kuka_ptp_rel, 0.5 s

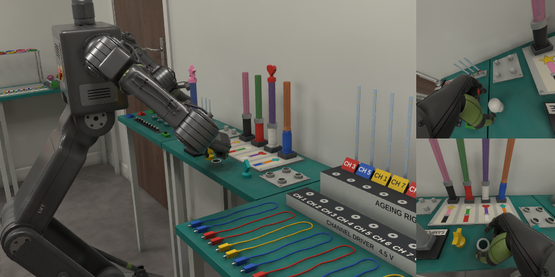R joints 43 48 -88 124 -2 -57 121, 392 -64 794, 12 56 -82, 98 -21 0, 30, tips 15 16 125, 15 78 125, 7 44 74, -10 40 66, -21 39 60. L joints 79 57 -111 127 30 -85 117, 405 259 826, 0 0 -100, -84 -54 0, 33, tips 15 -14 124, 15 -80 125, 6 -43 74, -10 -40 66, -22 -39 59. Torso joints 414. Base. Camera -183 -1518 1352, 34 89 -31, 93 -37 -6

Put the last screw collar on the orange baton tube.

R: PTP_REL {A1 -2.08, A2 -0.89, A3 0.03, A4 -2.83, A5 -2.42, A6 1.97, A7 0.72}
R: GRIP(24.1)
R: SET_thumb({thumb_x -0.1, thumb_y 4.0, thumb_z -0.5})
R: SET_index({index_x 0.0, index_y -3.5, index_z 0.5})
